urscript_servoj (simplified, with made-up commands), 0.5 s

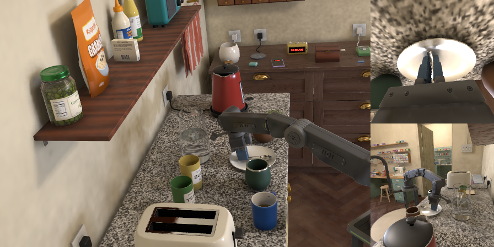R joints -13 71 33 -5 85 -31, 603 71 24, -12 -12 -99, 71 -71 0, 8. Camera -571 958 972, 77 -43 -47, -54 -84 -12
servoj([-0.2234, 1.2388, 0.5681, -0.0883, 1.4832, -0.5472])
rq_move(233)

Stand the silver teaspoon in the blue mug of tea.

servoj([-0.2279, 0.8870, 0.9153, 0.0094, 1.3253, -0.6788])
rq_move(255)
